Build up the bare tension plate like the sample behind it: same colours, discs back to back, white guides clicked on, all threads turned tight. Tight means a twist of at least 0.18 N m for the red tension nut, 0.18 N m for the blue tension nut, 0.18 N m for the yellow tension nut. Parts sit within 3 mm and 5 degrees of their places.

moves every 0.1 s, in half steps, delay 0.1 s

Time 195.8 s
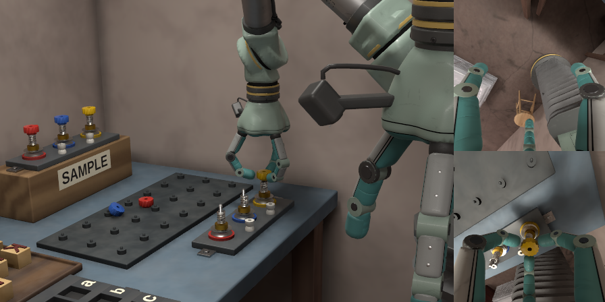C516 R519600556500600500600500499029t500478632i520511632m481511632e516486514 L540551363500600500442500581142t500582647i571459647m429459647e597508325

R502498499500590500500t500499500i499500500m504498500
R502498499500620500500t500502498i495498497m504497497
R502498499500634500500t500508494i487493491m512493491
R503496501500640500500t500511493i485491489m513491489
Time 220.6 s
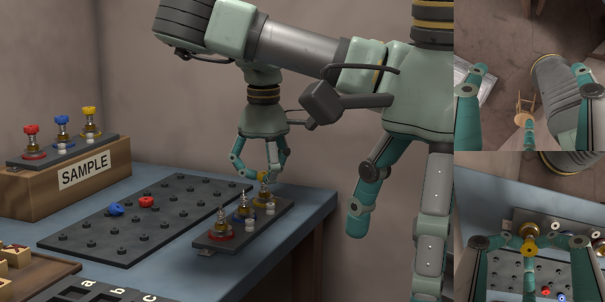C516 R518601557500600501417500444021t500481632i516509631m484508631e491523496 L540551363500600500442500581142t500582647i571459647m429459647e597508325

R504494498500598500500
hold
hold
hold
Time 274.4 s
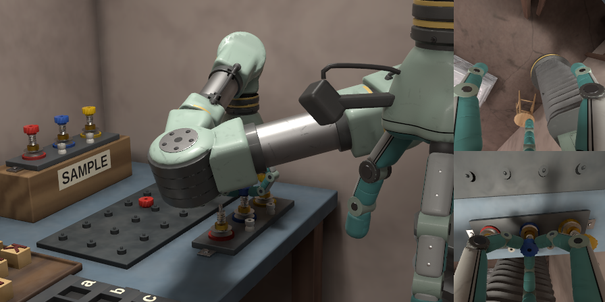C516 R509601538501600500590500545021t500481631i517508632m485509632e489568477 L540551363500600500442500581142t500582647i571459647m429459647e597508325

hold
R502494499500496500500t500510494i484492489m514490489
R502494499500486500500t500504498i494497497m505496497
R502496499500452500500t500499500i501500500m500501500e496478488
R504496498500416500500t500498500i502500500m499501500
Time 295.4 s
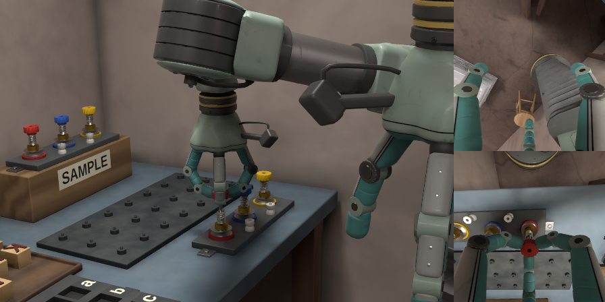C516 R499597519500600500413500450021t500482631i516509631m484509631e496521451 L540551363500600500442500581142t500582647i571459647m429459647e597508325

R503508501
R503512501
R503512501501492502500
R503510501500458500500
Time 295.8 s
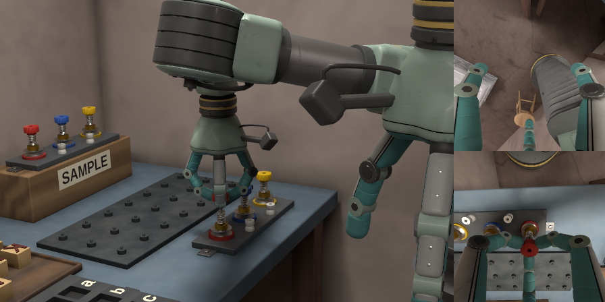C516 R499598519500600500413500450021t500482631i516509631m484509631e495523452 L540551363500600500442500581142t500582647i571459647m429459647e597508325

R502504499500418500500
R502500499500388500500e512448514
R502498499500372500500
R503498501500368500500
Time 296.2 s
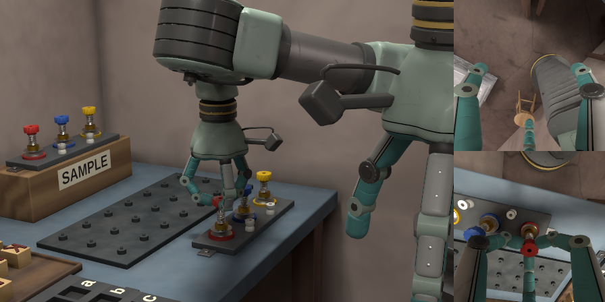C516 R499600519500600500442500419021t500482631i516509631m484508631e497516454 L540551363500600500442500581142t500582647i571459647m429459647e597508325

R503498501500366500500
R500498500500366500500
R502498499498364501500e521438530
R502498499498364501500
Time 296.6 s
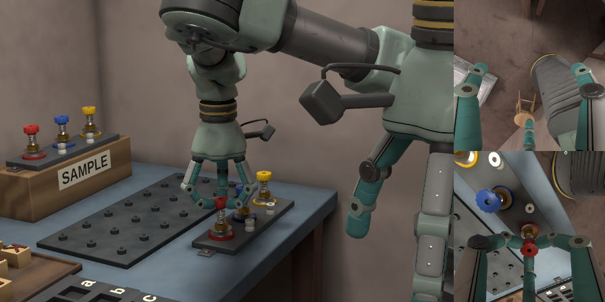C516 R498600519500600500511500401021t500482631i516509631m484508631e499507458 L540551363500600500442500581142t500582647i571459647m429459647e597508325

R502498499500364500500
R502498499501366502500i482489487m518488485
R502498499501366502500e526442543
R502498499500366500500
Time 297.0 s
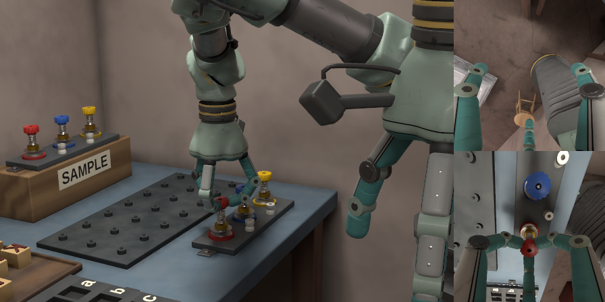C516 R498600519500600500576500435021t500482631i516509631m484508631e503497465 L540551363500600500442500581142t500582647i571459647m429459647e597508325

R502496499500364500500
R502498499500364500500
R502498499498364501500
R502498499498364501500
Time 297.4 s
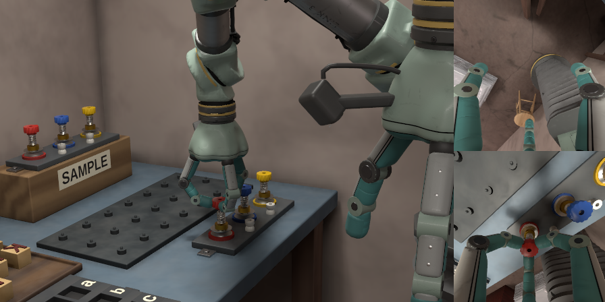C516 R499600519501600500600499494021t500481631i517508631m484508631e506490472 L540551363500600500442500581142t500582647i571459647m429459647e597508325

R502496499498372501500
R502498499501406502500i484486486m520492486
R502498499501454502500m521496486
R504498498500520500500i486482486
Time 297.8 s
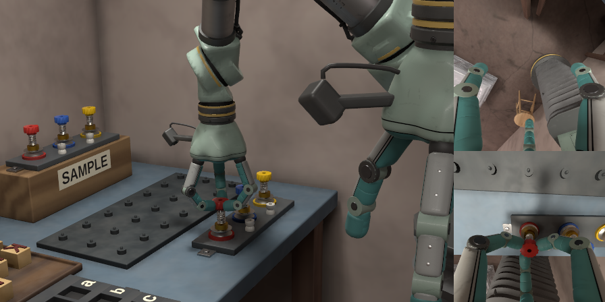C516 R498601519501600499581500559021t500482630i513513631m481502630e512483483 L540551363500600500442500581142t500582647i571459647m429459647e597508325

R504498498500576500500i488481487m523500487
R504498498500616500500
R502498499500634500500
R501498502500640500500i482484485
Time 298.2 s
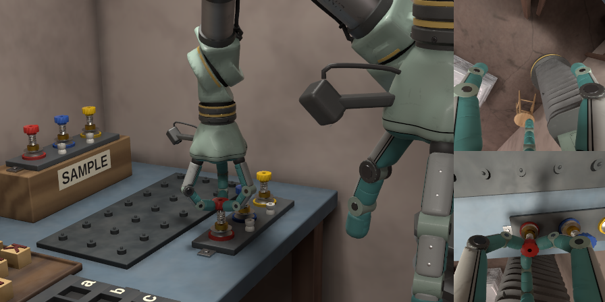C516 R499601519501600500593500536021t500482630i517510631m484505630e510485478 L540551363500600500442500581142t500582647i571459647m429459647e597508325

R500498504500642500500
R502498504500642500500i479488485m517494488
R503498505500642500500e470564444
R505498504500642500500
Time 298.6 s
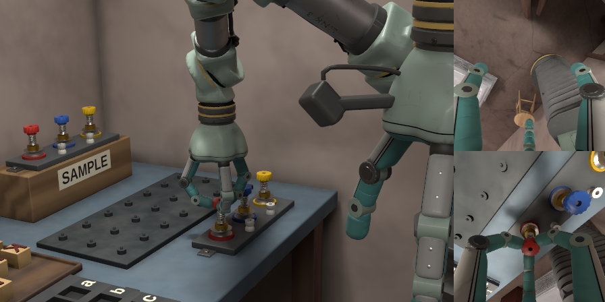C516 R498601518500600499592499462021t500482630i520507631m486507630e504495467 L540551363500600500442500581142t500582647i571459647m429459647e597508325

R505498504500644500500
R506498503500644500500t500512493i478488484
R506498503500644500500e478568460
R508498502500644500500
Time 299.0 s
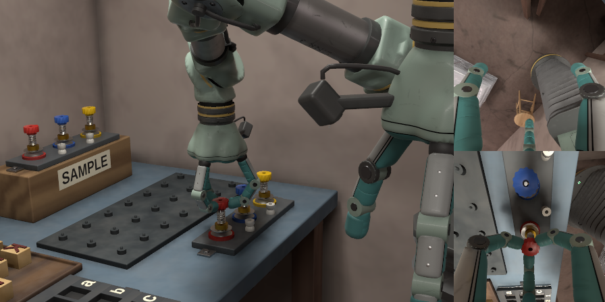C516 R498601519500600499539500408021t500482630i520507631m486507630e500505460 L540551363500600500442500581142t500582647i571459647m429459647e597508325

R509498500500644500500
R509498500500644500500e485568467
R509498500500642500500e486568469
R508498498500642500500e488568473
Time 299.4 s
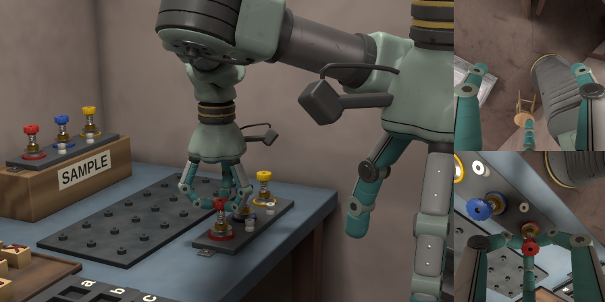C516 R498601519500600500462500407021t500482631i520507631m486507630e497516455 L540551363500600500442500581142t500582647i571459647m429459647e597508325

R508498498500644500500i478489484e488574473
R507498496500644500500e489576476
R507498496500644500500e491574480
R506498494500644500500e494570480
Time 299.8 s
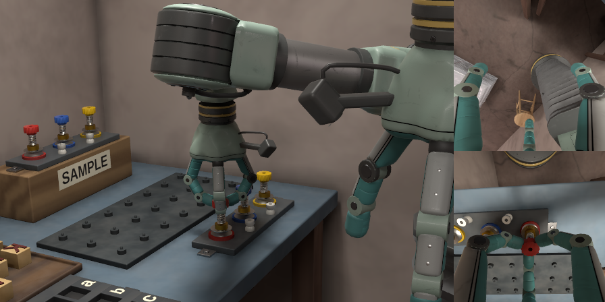C516 R498601520500600500408500461021t500482631i519508632m485507630e494526452 L540551363500600500442500581142t500582647i571459647m429459647e597508325

R504498495500644500500e494574485
R504498495500644500500
R502498495500644500500e497572490
R502498495502644499500
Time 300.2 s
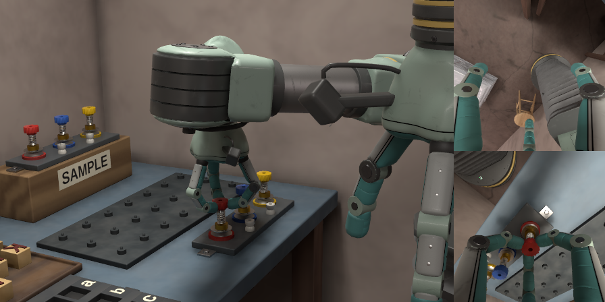C516 R499601520500600500407500537021t500482631i519508632m485507631e493537450 L540551363500600500442500581142t500582647i571459647m429459647e597508325

R500498496502644499500
R500498496501644502500
R500498496501644502500e502566504
R499498498501642502500i478488483m519495488
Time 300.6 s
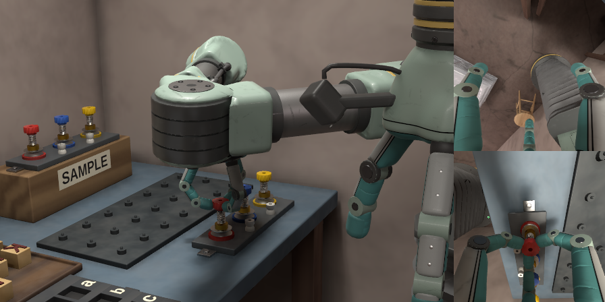C516 R499601519501600501460500592021t500482631i519509632m485507631e493548450 L540551363500600500442500581142t500582647i571459647m429459647e597508325

R499498498500636500500
R497498499500600500500
R498498501500558500500
R498498501
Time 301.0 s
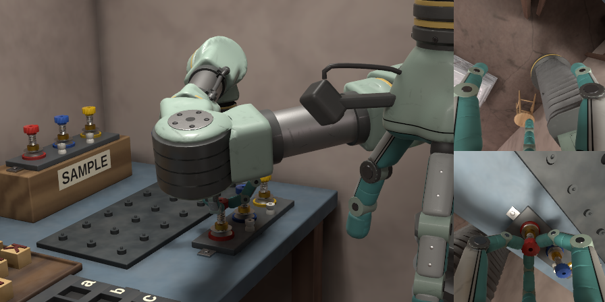C516 R499601519501600500531499595021t500482631i519509632m485507631e493557451 L540551363500600500442500581142t500582647i571459647m429459647e597508325

hold
hold
hold
R498498501498496501500t500509495i483491488m514495491
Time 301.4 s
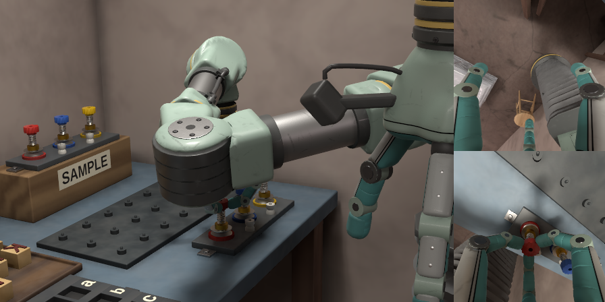C516 R499601519501600500541499591021t500482631i519509632m485507631e493559452 L540551363500600500442500581142t500582647i571459647m429459647e597508325

R498498501498486501500t500503499i493496497m505498498
R498498501498446501500t500499500i500500501m500501500
R500498500500404500500t500498500i501500500m499501500
R500498500500370500500t500497500i503500500m499502500e502444483
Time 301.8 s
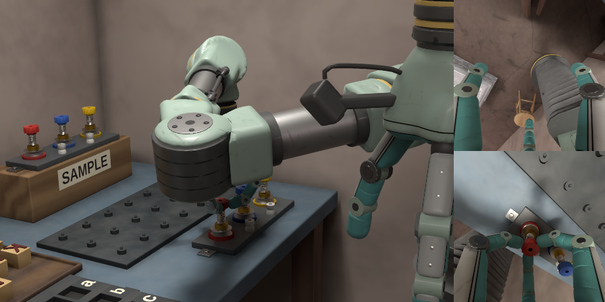C516 R499601519501600500527500596024t500481631i519510633m483507632e493557452 L540551363500600500442500581142t500582647i571459647m429459647e597508325

R501496502500356500500t500497499i503500499m499502499
R501496502500350500500
R503494501500348500500t500499500i500500499m500502499e505424488
R503494501500348500500i499500500
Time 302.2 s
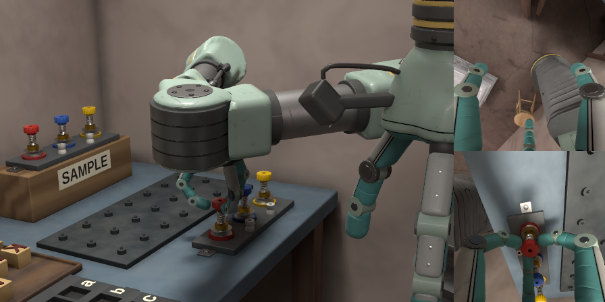C516 R499601519500600500443500582029t500478630i522510632m481509631e493545450 L540551363500600500442500581142t500582647i571459647m429459647e597508325

R503494501500348500500m501501500
R502494499500348500500
R502496499500348500500
R502496499500348500500m501499500e512426505
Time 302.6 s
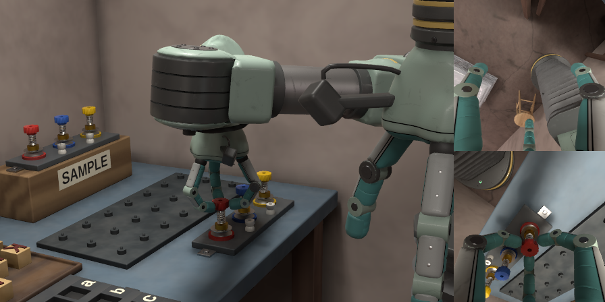C516 R499600519500600500403500523029t500478631i521510632m481510631e493536450 L540551363500600500442500581142t500582647i571459647m429459647e597508325

R502496499500348500500
R503496501500350500500
R503496501500350500500
R503498501500350500500e515430519
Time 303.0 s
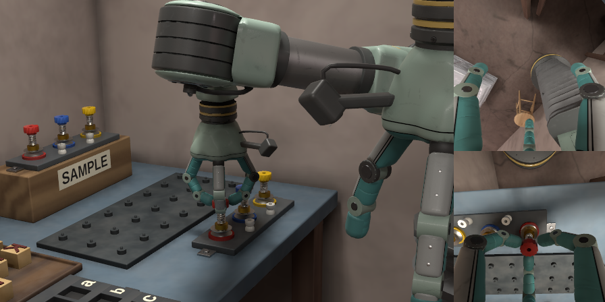C516 R499600519500600500423500436029t500478631i521510632m481510631e496521452 L540551363500600500442500581142t500582647i571459647m429459647e597508325

R502498499500348500500
R502496499500348500500
R502496499501348502500
R504496498498348501500e523432533
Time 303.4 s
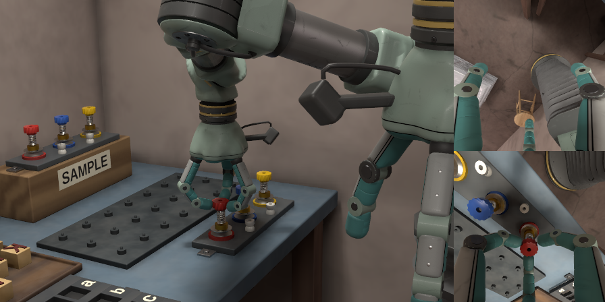C516 R498600519500600500496500400029t500478631i521510632m481510631e498510457 L540551363500600500442500581142t500582647i571459647m429459647e597508325

R504496500498348501500
R503496501500348500500m499501500
R503496501501348502500e527434547
R502498499501348502500m499501500
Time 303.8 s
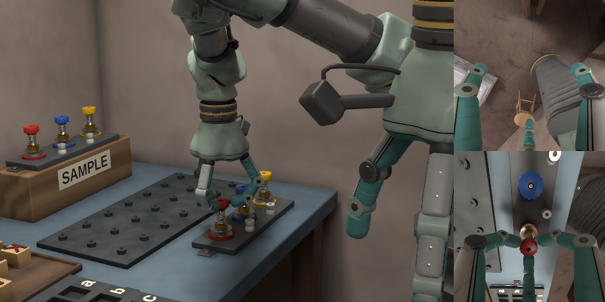C516 R499600519500600499564499423029t500478631i521510632m481510631e501501462 L540551363500600500442500581142t500582647i571459647m429459647e597508325

R502498499500350500500
R502498499500350500500t500499500i500501500m499501500
R502496499500356500500t500499501e535444565
R502496499500394500500t500499501i500501501m499501501
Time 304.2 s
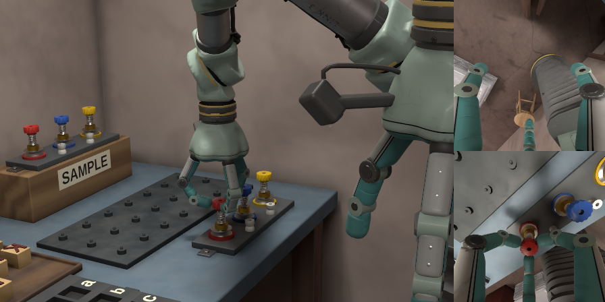C516 R499600519501600499600499505031t500477631i521511632m480511631e507489474 L540551363500600500442500581142t500582647i571459647m429459647e597508325

Rt500499501
Rm499501501
Ri500501500
hold
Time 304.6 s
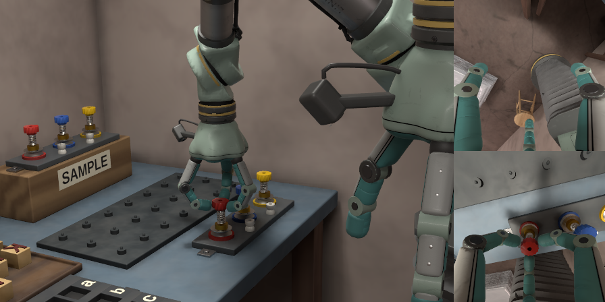C516 R499600519501600500595499531032t500476632i521512633m479512632e509485478 L540551363500600500442500581142t500582647i571459647m429459647e597508325

hold
R503496501498504501500t500504500i496498500m504498500
R503496501498514501500t500505500
R503498501501550502500i496497500m504498500
R503498501500590500500t500499500i500500499m504498500
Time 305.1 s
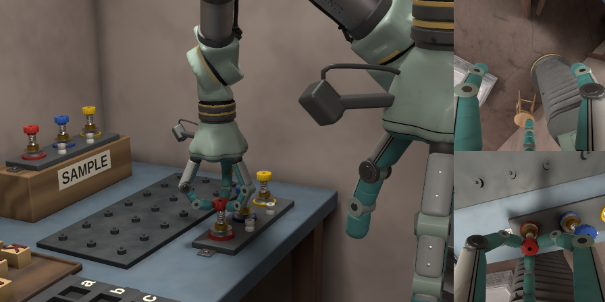C516 R499600519501600499596500527026t500480632i519511633m482510633e509486477 L540551363500600500442500581142t500582647i571459647m429459647e597508325

R504498500502620499500t500501499i496498498m504498498
R502498499500634500500t500508495i488494492m511493492
R502498499501638502500t500514491i481490486m517489485
R502496499501640502500t500512493i485492490m514490489
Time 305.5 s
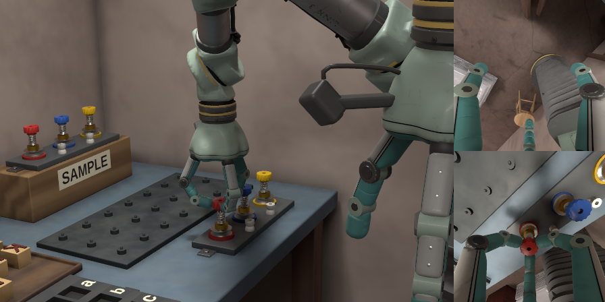C516 R499600519501600499594499465022t500480632i517509631m485510632e504495468 L540551363500600500442500581142t500582647i571459647m429459647e597508325

R503496501500642500500t500510494i487492491m512491491
R502496499500642500500i486492491m513491490e477566449
R503496501500642500500i487492491
R503496501500640500500m512491490
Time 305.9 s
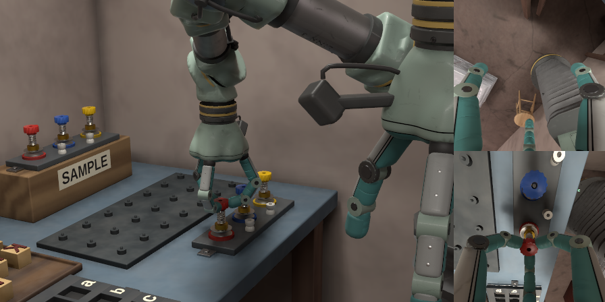C516 R499600519500600499542500409022t500481631i516509631m485509631e500505460 L540551363500600500442500581142t500582647i571459647m429459647e597508325

R503496501500640500500t500511493i485491490m514490489
R504496500500642500500t500512493i484490489m515489488e483566464
R504496500500642500500t500510494i487491491m513491490
R504496500500642500500t500512493i485490489m515490488
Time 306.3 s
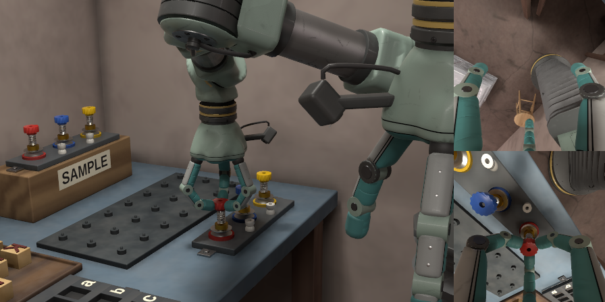C516 R498600519500600500467500406021t500481632i516509631m484509632e497516454 L540551363500600500442500581142t500582647i571459647m429459647e597508325

R504496500500642500500t500514491i483489487m517489486
R504496500500642500500i482488486m518488485e489570472
R504496500502642499500
R504496500502642499500i483488486
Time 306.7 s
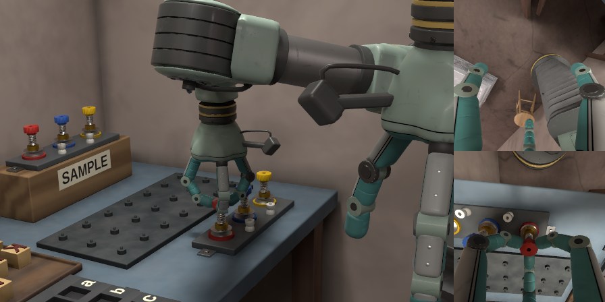C516 R498600519500600500415500448021t500481631i515510631m484509631e495524452 L540551363500600500442500581142t500582647i571459647m429459647e597508325

R504496500500642500500t500514490e493568483
R504496500501642502500
R506496499500642500500
R506496499502642499500
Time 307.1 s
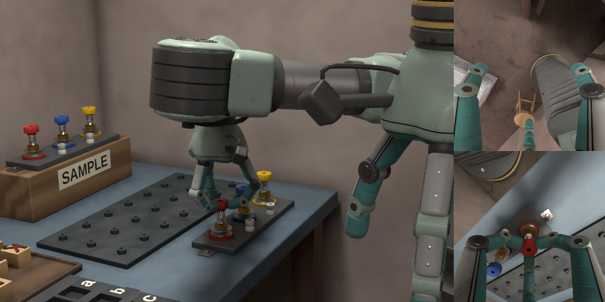C516 R498600519500600500403500523021t500481631i515510631m484509631e493535450 L540551363500600500442500581142t500582647i571459647m429459647e597508325

R506496499500642500500e498568496
R505496497502642499500
R504496498500642500500
R504494498500642500500
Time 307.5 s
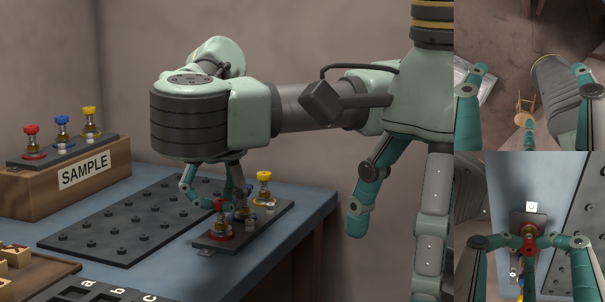C516 R498601519500600501447500585021t500481631i516509631m484509631e493546450 L540551363500600500442500581142t500582647i571459647m429459647e597508325

R504494498500642500500
R504494498500634500500e502556508
R504494498500598500500
R504494498500556500500
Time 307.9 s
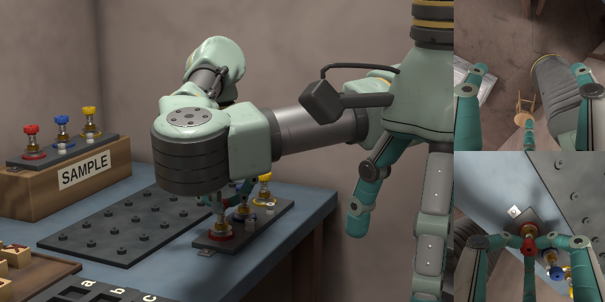C516 R499601519501600500521500598021t500481631i516509631m485509631e493556452 L540551363500600500442500581142t500582647i571459647m429459647e597508325

R504494498500524500500
hold
hold
Rt500514491i483488487m517487485
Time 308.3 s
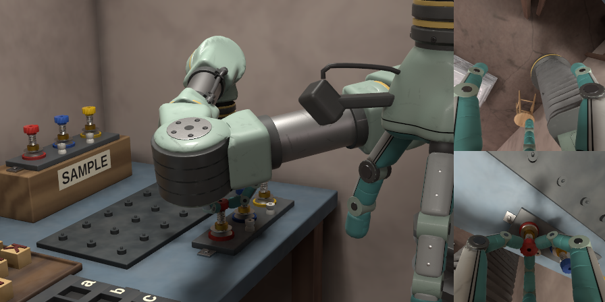C516 R499601519501600500545500590021t500481631i516509631m485509631e493559452 L540551363500600500442500581142t500582647i571459647m429459647e597508325

Rt500511493i487491490m513489489
R504494498500494500500t500504498i495497497m505496497
R503494496500484500500t500499500i500500501m500501500
R503496496500446500500t500498500i501501500m499501500
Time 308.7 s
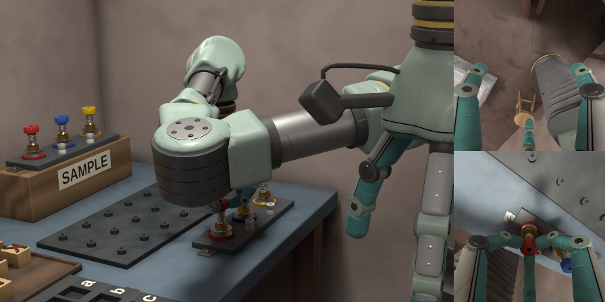C516 R499600519501600500544499590022t500480632i517509632m484509632e493559452 L540551363500600500442500581142t500582647i571459647m429459647e597508325

R502496499500406500500t500497499i502501499m498501499
R502498499498374501500t500497499i502500499m498501499
R502496499498358501500t500498500e501434486
R502498499500354500500i501499500m499501500
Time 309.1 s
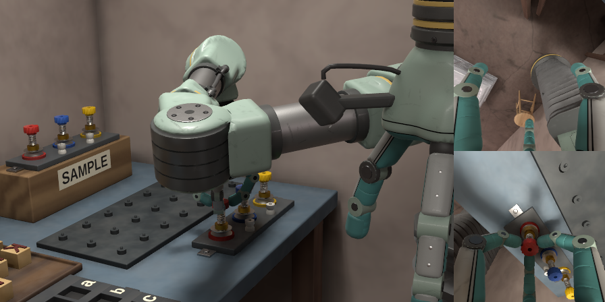C516 R499600519501600500486500599029t500477631i519511632m481511631e493551451 L540551363500600500442500581142t500582647i571459647m429459647e597508325

R503496501500352500500
R503496501500352500500e506428490
R503496501500352500500i501501500m499500500
R502496499500352500500t500500501
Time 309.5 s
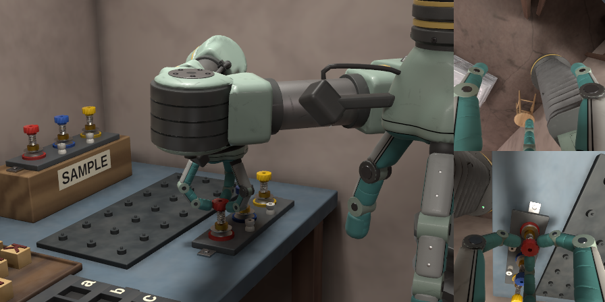C516 R499600519500600500419500558030t500476631i520511632m481512632e493540450 L540551363500600500442500581142t500582647i571459647m429459647e597508325

R502496499500352500500m499501501
R502498499500352500500t500499501i501501501e511430503
R503498501500352500500
R503498501501352502500m499500500
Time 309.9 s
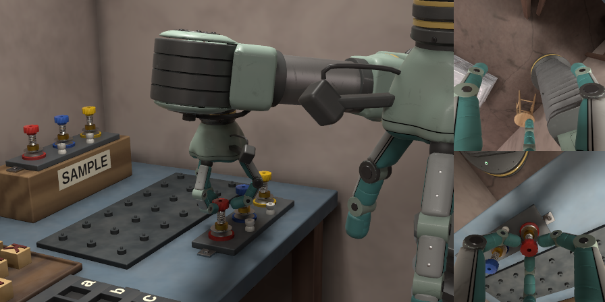C516 R498600519500600500400500491032t500476632i521512632m480512632e494531450 L540551363500600500442500581142t500582647i571459647m429459647e597508325

R503496501500352500500m499500500
R502496499500352500500
R502496499500352500500e516430521
R502496499500352500500
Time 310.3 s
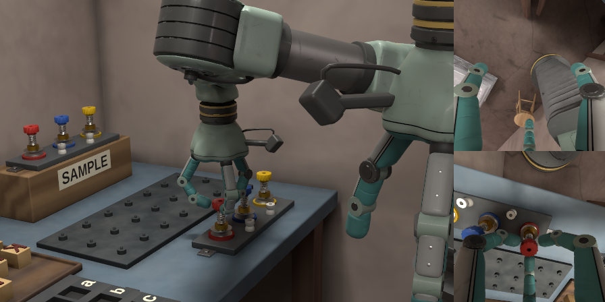C516 R499600519500600500439500421033t500475633i521512633m479512632e496520453 L540551363500600500442500581142t500582647i571459647m429459647e597508325

R503496501498354501500
R503498501500352500500
R503498501500352500500e523434533
R502498499500352500500
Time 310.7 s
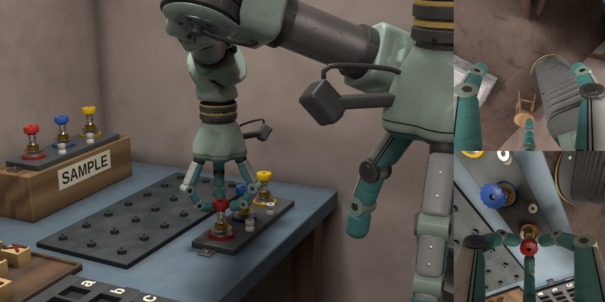C516 R499600519500600500525500403033t500475633i521512633m479512632e499506459 L540551363500600500442500581142t500582647i571459647m429459647e597508325

R502496499500352500500
R502496499498352501500
R503496501499352503500
R503496501499352503500
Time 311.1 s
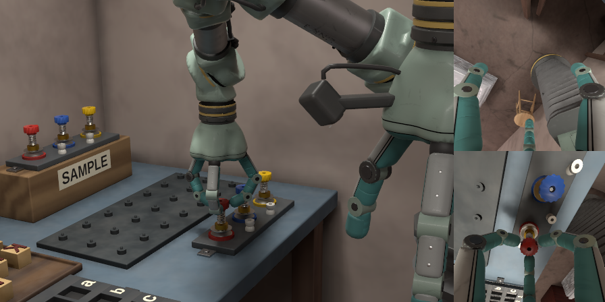C516 R499600519500600499582499443033t500475633i521512633m479512632e502498465 L540551363500600500442500581142t500582647i571459647m429459647e597508325

R502496499501352502500e535440561
R502496499500352500500
R502496499500352500500
R502498499500352500500
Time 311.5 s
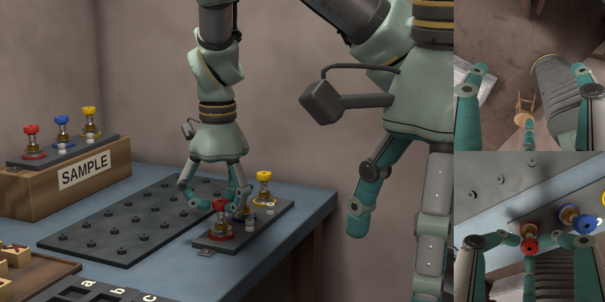C516 R499600519501600499595499531033t500475633i521512633m479512632e509486478 L540551363500600500442500581142t500582647i571459647m429459647e597508325

R502498499501360502500
R502498499501398502500
hold
R502496499500476500500
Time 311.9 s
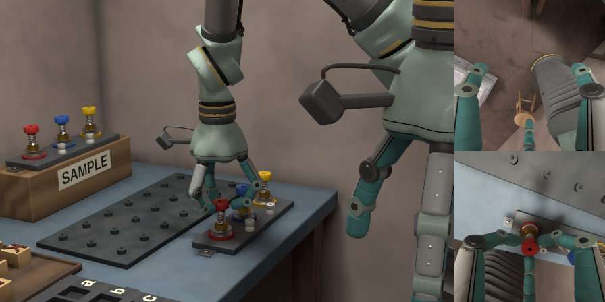C516 R499600519501600500562500579033t500475633i521512633m479512632e514481487 L540551363500600500442500581142t500582647i571459647m429459647e597508325

R502496499
hold
hold
R503498501500506500500t500504500i496498500m503498500
